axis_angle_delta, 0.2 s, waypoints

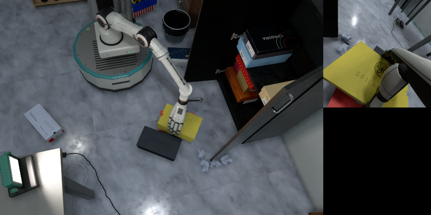R 728 366 172, -5 7 -100, 83 -55 -8, 136, tips 23 -30 167, 30 163 167, 5 161 173, -18 158 168, -40 153 142. Base. Camera 1299 9 1747, -41 14 -90, 24 97 5

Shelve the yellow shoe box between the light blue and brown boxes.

position: -0.1 0.1 0.2; thumb: -0.5 1.6 0.5; index: 0.0 -1.3 0.5; middle: 0.1 -1.3 0.2; ring: 0.1 -0.7 0.2; little: 0.0 0.0 0.0
base: 0.0 0.0 0.0
